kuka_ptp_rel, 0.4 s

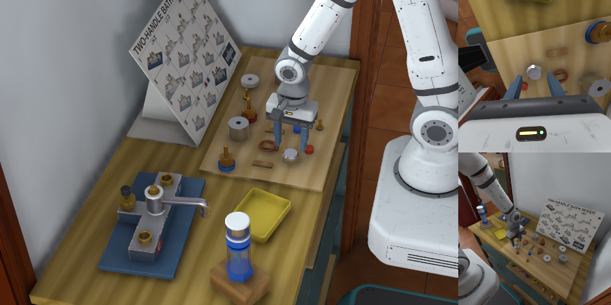R joints 5 14 141 0 25 -89, 386 -28 63, 1 0 -100, 100 -10 1, 51. Torso joints 492. Camera 106 1329 1230, 23 -72 -65, -96 -28 -3

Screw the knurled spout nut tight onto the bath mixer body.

PTP_REL {A1 0.00, A2 2.54, A3 0.36, A4 -0.04, A5 -2.87, A6 0.04}
